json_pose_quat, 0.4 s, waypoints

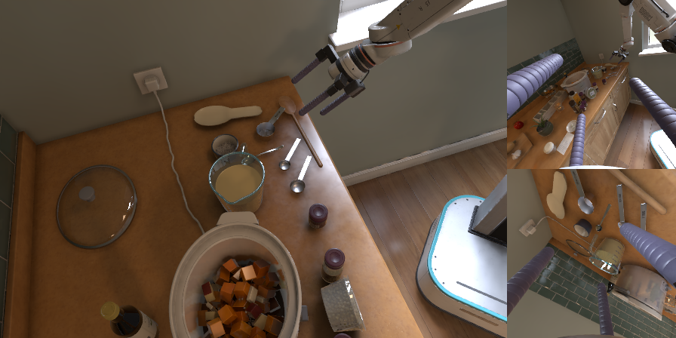R 268 -751 190, 43 -60 -68, -37 57 -73, 116. L 584 105 504, -13 -99 -7, -98 13 -11, 116. Camera 911 -486 923, -45 -33 -83, -48 87 -9
{"right": {"position": [0.268, -0.751, 0.190], "rotation": [0.128, -0.265, 0.877, -0.380], "gripper": 0.116}, "left": {"position": [0.584, 0.105, 0.504], "rotation": [0.486, 0.452, -0.575, 0.479], "gripper": 0.116}}

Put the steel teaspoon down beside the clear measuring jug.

{"right": {"position": [0.259, -0.733, 0.219], "rotation": [0.096, -0.219, 0.901, -0.361]}, "left": {"position": [0.584, 0.107, 0.504], "rotation": [0.485, 0.452, -0.575, 0.479]}}
